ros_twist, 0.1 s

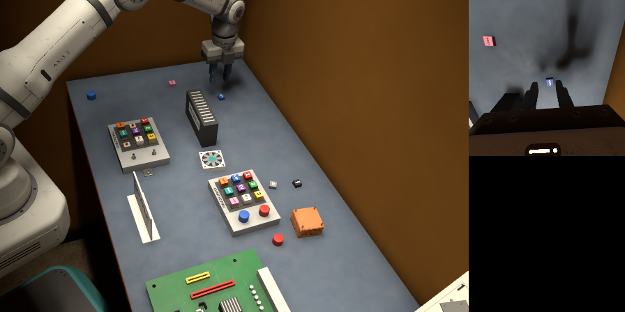R 739 70 65, -1 -1 -100, 95 -30 -1, 32. Camera -57 -707 880, 54 45 -71, 73 -68 12

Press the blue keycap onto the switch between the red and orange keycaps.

twist: {linear: {x: 0.012, y: -0.002, z: -0.047}, angular: {x: 0.00, y: 0.00, z: 0.00}}
gripper: {position: 0.032}
